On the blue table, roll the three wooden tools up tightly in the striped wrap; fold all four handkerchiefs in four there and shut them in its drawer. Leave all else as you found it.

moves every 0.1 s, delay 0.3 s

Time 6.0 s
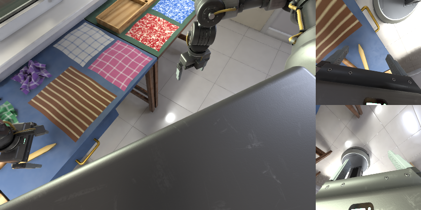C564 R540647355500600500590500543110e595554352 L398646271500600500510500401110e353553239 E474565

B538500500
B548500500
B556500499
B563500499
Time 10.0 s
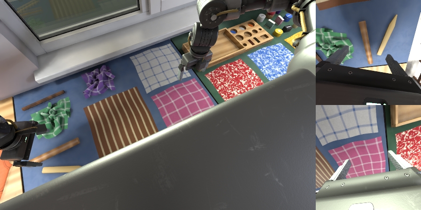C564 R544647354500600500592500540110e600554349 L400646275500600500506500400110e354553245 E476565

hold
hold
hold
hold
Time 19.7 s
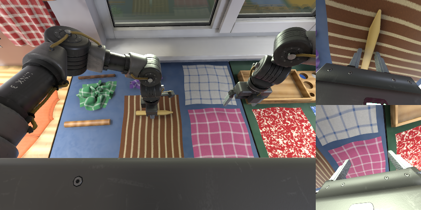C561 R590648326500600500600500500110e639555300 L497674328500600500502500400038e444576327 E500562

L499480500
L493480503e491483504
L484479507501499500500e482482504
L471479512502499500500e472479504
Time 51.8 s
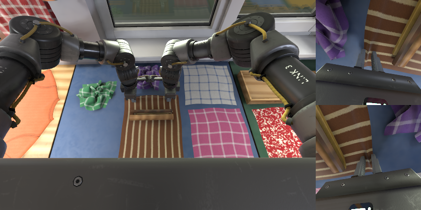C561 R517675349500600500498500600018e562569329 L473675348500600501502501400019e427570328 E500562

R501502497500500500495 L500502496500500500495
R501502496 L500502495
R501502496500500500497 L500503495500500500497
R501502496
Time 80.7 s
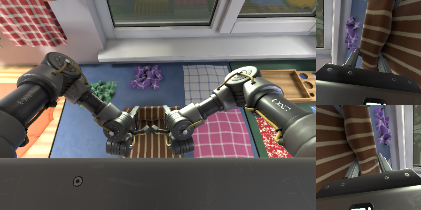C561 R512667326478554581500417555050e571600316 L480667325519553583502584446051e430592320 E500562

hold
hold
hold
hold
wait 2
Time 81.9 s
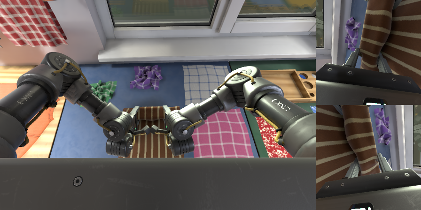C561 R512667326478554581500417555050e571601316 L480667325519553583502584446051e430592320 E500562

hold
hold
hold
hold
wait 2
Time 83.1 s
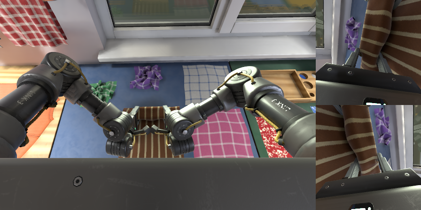C561 R512667326478554581500417555050e571601316 L480667325519553583502584446051e430592320 E500562

hold
hold
hold
hold
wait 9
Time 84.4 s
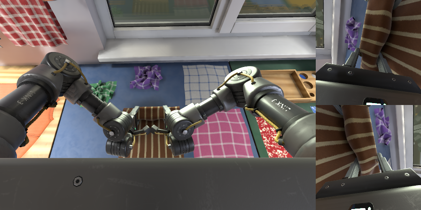C561 R512667326478554581500417555050e571601316 L480667325519553583502584446051e430592320 E500562

hold
hold
hold
hold
L501500500500500500500
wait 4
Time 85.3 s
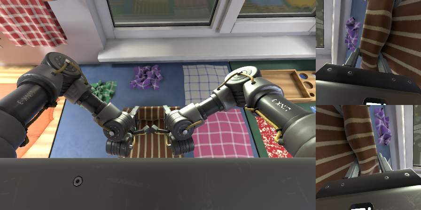C561 R512667326478554581499417555050e571600316 L480667325518553583502584446051e430592320 E500562

hold
hold
hold
hold
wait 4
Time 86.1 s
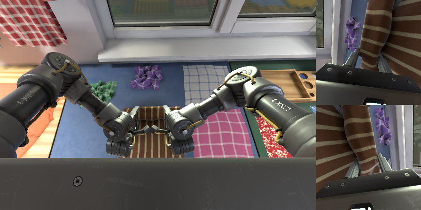C561 R512667326478554581499417555050e571601316 L480667325518553583502584446051e430592320 E500562

hold
hold
hold
hold
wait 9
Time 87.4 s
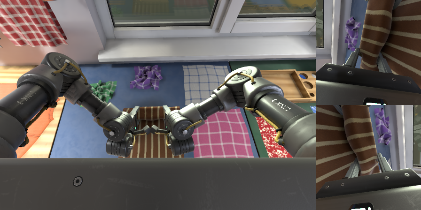C561 R512667326478554581499417555050e571601316 L480667325518553583502584446051e430592320 E500562

hold
hold
hold
hold
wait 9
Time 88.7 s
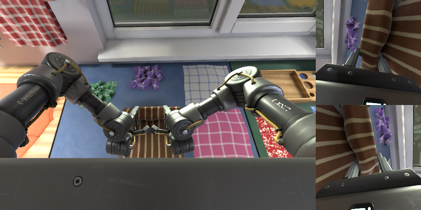C561 R512667326478554581499417555050e571601316 L480667325518553583502584446050e430592320 E500562

hold
hold
hold
hold
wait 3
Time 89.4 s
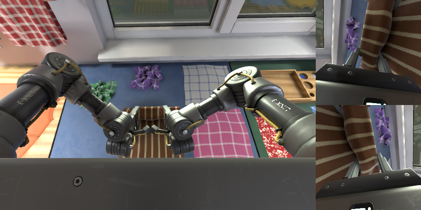C561 R512667326478554581499417555050e571601316 L480667325518553583502584446050e430592320 E500562

hold
hold
hold
hold
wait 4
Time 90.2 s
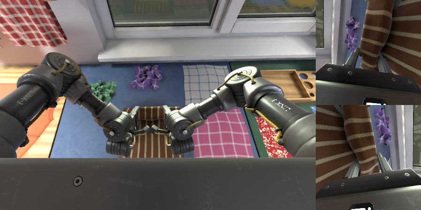C561 R512667326478554581499417555050e571601316 L480667325518553583502584446050e430592320 E500562

hold
hold
hold
hold
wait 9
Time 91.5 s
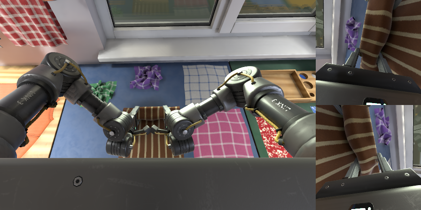C561 R512667326478554581499417555050e571601316 L480667325518553583502584446050e430592320 E500562

hold
hold
hold
hold
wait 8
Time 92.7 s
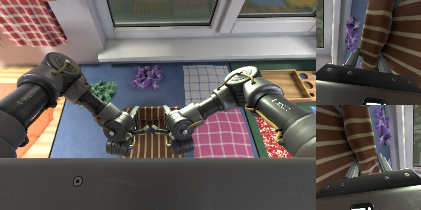C561 R512667326478554581499417555050e571601316 L480667325518553583502584446050e430592320 E500562

hold
hold
hold
hold
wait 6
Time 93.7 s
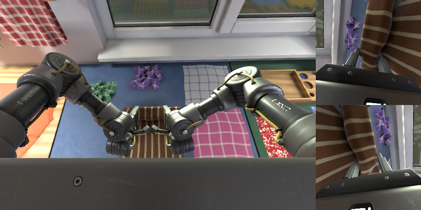C561 R512667326478554581499417555050e571601316 L480667325518553583502584446050e430592320 E500562

hold
hold
hold
hold
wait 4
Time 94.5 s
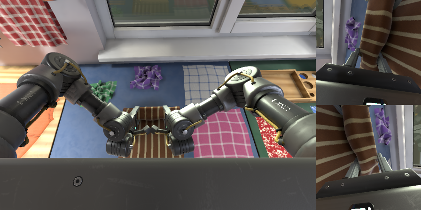C561 R512667326478554581499417555050e571601316 L480667325518553583502584446050e430592320 E500562

hold
hold
hold
hold
R500500499500500500492 L500500500500500500492
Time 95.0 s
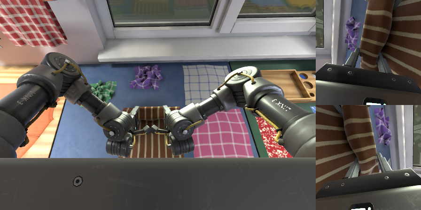C561 R512667326478554581499417555050e571601316 L480667325518553583502584446050e430592320 E500562

hold
L500500500500500500492
R500500500500500500492
L499500500500500500492
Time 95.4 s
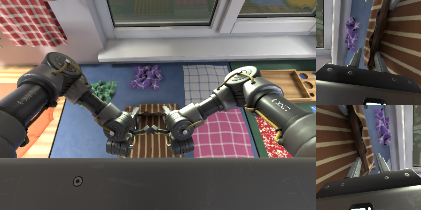C561 R511666326477554581499416555037e571600316 L481667325519553583502584446035e431592320 E500562

R500500500500500500492
L500500499500500500492
R500500500500500500492
L500500500500500500495
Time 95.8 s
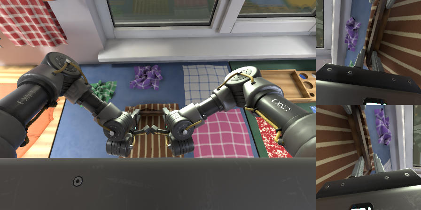C561 R511666326477554581499416555021e571601316 L481667325519553583502584446022e431591321 E500562

R500500500501500500496
L500500500500500500497
R500500500500500500497
L500500500500500500497
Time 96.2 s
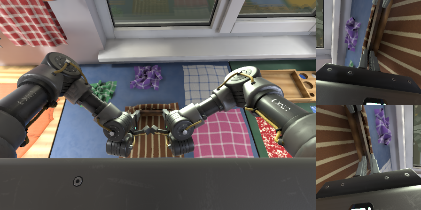C561 R511667326477554581499416555006e571601316 L481667325519553583502584446007e431592321 E500562

hold
hold
hold
hold
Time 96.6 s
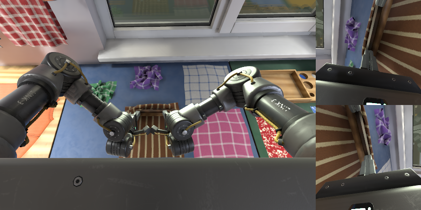C561 R511667326477553581499416555000e571601316 L481667325519553583502584446000e431592320 E500562

hold
hold
hold
hold
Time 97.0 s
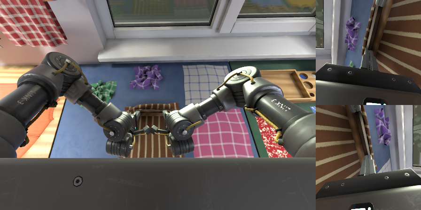C561 R511667326477553581499416555000e571601316 L481667325519553583502584446000e431591321 E500562

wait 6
R501497499499499500500 L500496500499500500500
R501496499498499500500 L500495500
L499496500499501500500
R500499499
hold
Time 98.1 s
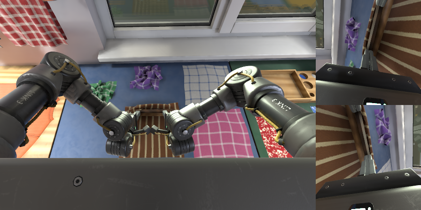C561 R512666326477554581499417555000e571600316 L481666325519554582502584445000e430591321 E500562

hold
hold
hold
hold
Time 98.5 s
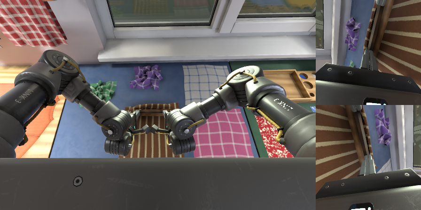C561 R512665325477555580499417556000e572600316 L480665325519554582501583444000e430590321 E500562

R501496499498499500500 L500495500498500499500
R502492497496499501500 L500490501495501499500e489491504
R503490496495499501500 L500488504493502499500e487485505
R503491494495499501500 L501489505493502499500e492480508
R504491494494498501500 L501490507492502498500
R504492494494498501500 L501491507491501498500
R503494496495499501500 L502493506492501499500
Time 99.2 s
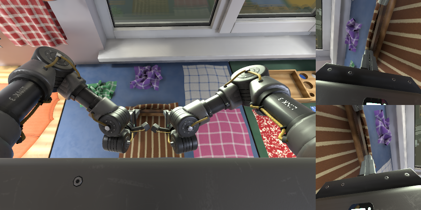C561 R512663324475558578499420560000e576599316 L480663326521558578501580440000e426587322 E500562

R502497496496499501500 L500496504494501499500
R501497497496499501500 L497499503495500500500e524464511
R502496498497499501500 L497499503495500501500e498471507
R503497499496500500507 L499498505494500500500e469483501
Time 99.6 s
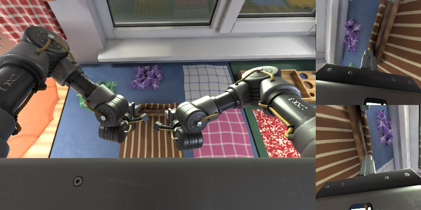C561 R514660322473564572498425566000e583599315 L481659328524566571502573432000e428575327 E500562

R502497499494499500500 L500495507493501498500e464488498
R504497498492499501509 L501494508492501497500e463493495
R504495498492499501500e524510487 L503495506492501498500e469496495
R502495498492499501500e530539462 L502496506493501499500e477497496
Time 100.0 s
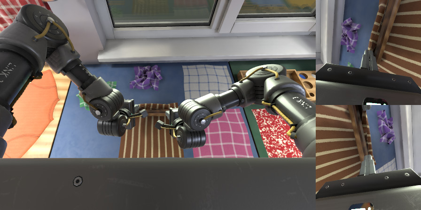C561 R514659321472567569499428569000e585598316 L480659330524571566501568427000e429564329 E500562

R506498498491500501505e522548457 L501497505492501499500e480498496
R509497499490500501500e505514487 L500496506491501499500e479497495
R508496499489500501504e502479516 L499496507490501499500e479497494
R507496500488499500500e507465524 L498498508489501498500e480499494
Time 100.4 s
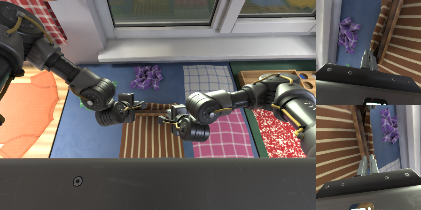C561 R516658321471574561498436577008e596604309 L481657332527577558502560420000e418562328 E500562

R508498499487499500504e513467519 L499498509489500498500e483499495
R509498498487499501500e515470512 L501497508490500499500
R508498498487500501505e514471511 L502497507490501499500
R508498498487500501500e513472510 L501498508489501498500
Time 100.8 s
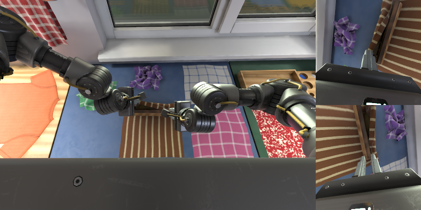C561 R519656320469581549498448585017e598602309 L481656335529583547502549413000e410561326 E500562

R506497499488499501504e512476507 L499499510489501498500
R505498499488499501500e512483503 L499500510489500498500
R504498499489499500500 L500500510490500500500
R506499499489500498500 L500502511489500501500
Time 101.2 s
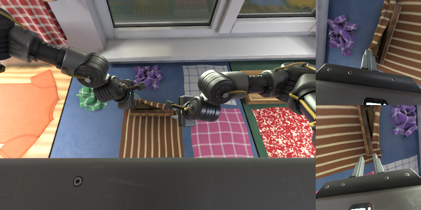C561 R521656320468588534499464593026e603591314 L480655338531589534502535407000e406558325 E500562

R506499500489500497500 L500504513489500503500
R504499502489501496500 L499507516489500503500
R504500502489500496503e493484509 L499509516489500504500
R504500503490500496500 L499511516489500503500
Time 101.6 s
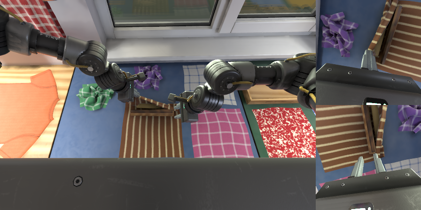C561 R524655319468593520498478598030e606585316 L480655342531593521502521402000e407555325 E500562

R504499503492500496500 L500510514490499503500
R502499502493501497500e494491506 L500510513491499503500
R502499501495500498500 L500510511493500503500
L499511510494500503500
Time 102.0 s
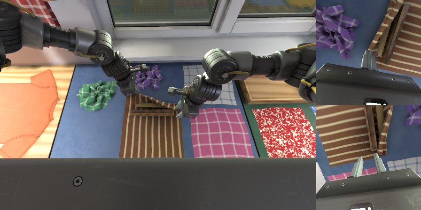C561 R526655320473596506497493600033e604579319 L480659348527596506502506400000e414556327 E500562

L499511508495500503500
L500511507495500503500
L499512506496500503500
L500511506497500503500
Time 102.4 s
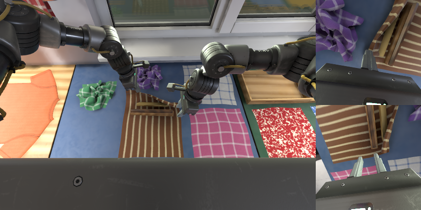C561 R527654321476597499497500600033e603577320 L480663353523597496502495400000e421559329 E500562

L500510505497500502500
L500508504497501502500
L500505502
L500502501
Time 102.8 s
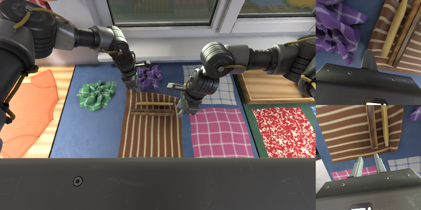C561 R526654321476597499497500600033e602577320 L480667356520598490502489401000e428562329 E500562

hold
hold
L500502502
L500505504500500500516
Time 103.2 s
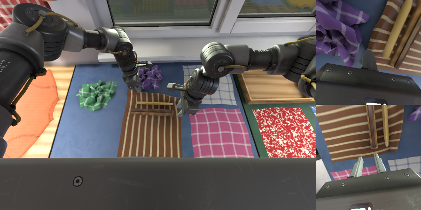C561 R526654321476597499497500600033e602577320 L480670357518598487502486401000e432564329 E500562

hold
hold
hold
hold
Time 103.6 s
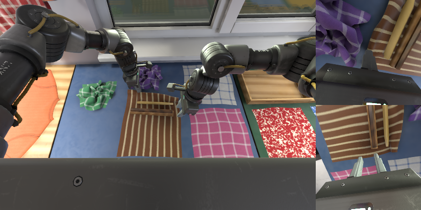C561 R527654321476597499497500600033e603577320 L480671358518598487502486401005e433565329 E500562

hold
L500499500500500500505
L500497500
L500493500500500501504
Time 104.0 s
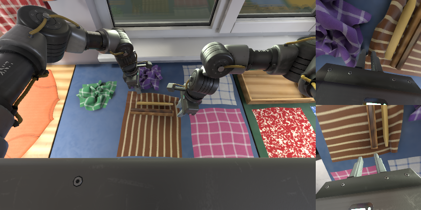C561 R527654321476597499497500600033e603577320 L480671358518598487502486401016e434565329 E500562

L500489499501500502500
L500485498502500502505
L500484498502500502500
L500485497502500502504e498483502
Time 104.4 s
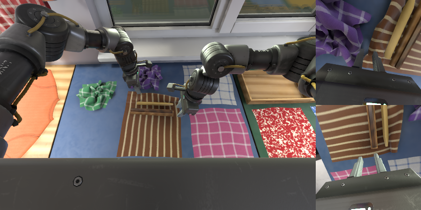C561 R527654321476597499497500600033e603577320 L480669358517598487502486401025e433564329 E500562

L501489495503501502500e497487501
L502490492503502502503e497488501
L502492489504502503500
L503492487504502503503
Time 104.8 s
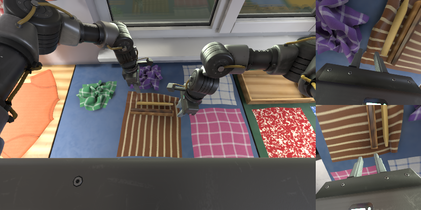C561 R527654321476597499497500600033e603577320 L480664357514599490502490401034e432559330 E500562

L504493485504502503500
L504493485504503503504
L503495487504502503500
L502496490503502502500
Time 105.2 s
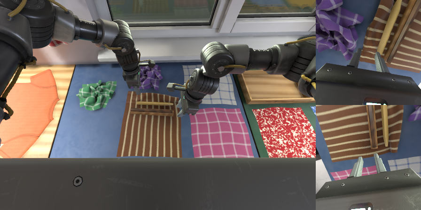C561 R527654321476597499497500600033e603577320 L481660353510599495500495400040e431554330 E500562

L501498494
hold
hold
hold
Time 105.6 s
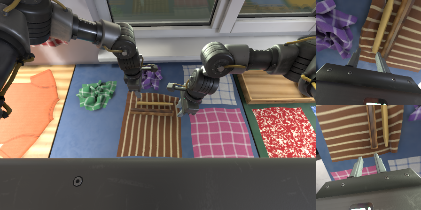C561 R526654321476597499497500600033e602577320 L482658348507600500497500400044e431552331 E500562

R493501502500501499503e489495505 L496500502500500499497
R485503504500502497500e477491511 L491499503
R478503505500502495500e466491514 L486499505500500498496
R475503506500502495504e462490514 L483499505500500498500
R474504506500502495500e459491512 L482499506500500497500
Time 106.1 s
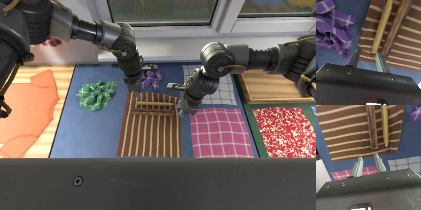C561 R526654321476597499498500600033e601576321 L482658348507600500497500400042e430552331 E500562

R473504508501502494500e456490511 L483498506500500497497
R473505507500502494500e455492508 L484498506
R474504507500502494503e455491506 L484499505500500498497
R475505506500502494500e458494503 L487499504
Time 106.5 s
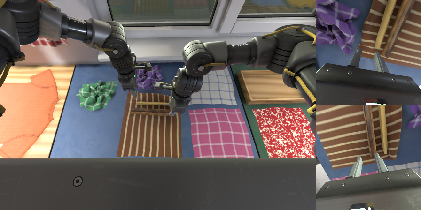C561 R517656323483598500501500600038e587572326 L476658350510599500497500400038e424551330 E500562

R478506506500502495500e460492502 L490499503500500498500
R481507506500502495500 L495499502
R486508505501501496500
R489510503500501496500
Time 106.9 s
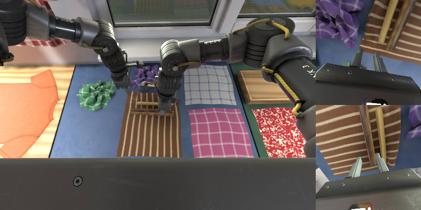C561 R506658326491600500503501600041e569570329 L470658352513599500497500400032e417551328 E500562

R493512502500500497500 L501500500500500500497
R495514501500500498500
R496515501501500498500
R498515501
